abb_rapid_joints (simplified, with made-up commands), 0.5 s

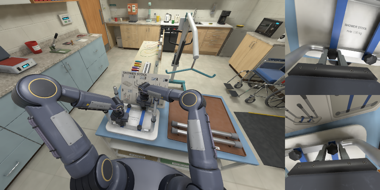R joints -17 71 29 62 132 -70 63, 538 88 72, 0 0 -100, -14 -99 0, 40. L joints 24 28 27 123 129 -44 44, 371 223 73, 0 0 -100, 5 -100 0, 31. Torso joints 512. Base. Camera 53 16 728, 69 12 -71, 18 -98 0
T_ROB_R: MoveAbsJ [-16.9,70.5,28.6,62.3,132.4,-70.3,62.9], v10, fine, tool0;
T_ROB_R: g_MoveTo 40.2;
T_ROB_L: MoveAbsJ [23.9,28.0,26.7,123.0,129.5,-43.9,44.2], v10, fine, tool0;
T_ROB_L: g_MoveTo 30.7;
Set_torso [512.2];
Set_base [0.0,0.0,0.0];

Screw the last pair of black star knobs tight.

T_ROB_R: MoveAbsJ [-13.0,73.1,37.7,62.0,123.8,-74.6,2.4], v80, fine, tool0;
T_ROB_L: MoveAbsJ [34.3,31.1,39.5,123.0,123.2,-49.1,-14.6], v150, fine, tool0;
T_ROB_L: g_MoveTo 0.0;
Set_base [0.0,-0.2,0.0];
